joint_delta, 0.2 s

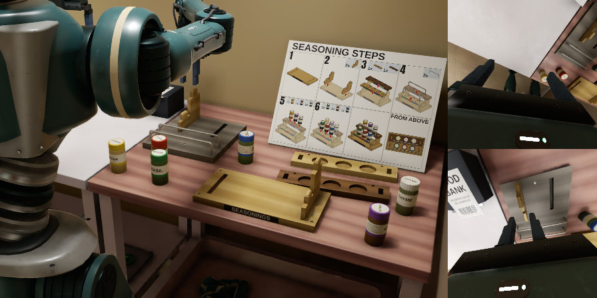R joints 87 16 -86 42 -93 91 -139, 628 -174 977, -1 1 -100, -26 -97 -1, 29. L joints 110 28 -94 88 -73 96 -120, 484 111 1119, 0 0 -100, 0 -100 0, 110. Torso joints 423. Base. Camera -719 -487 1446, 88 14 -45, 16 -99 2

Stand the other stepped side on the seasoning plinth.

R482504494511492480507500 B500500500
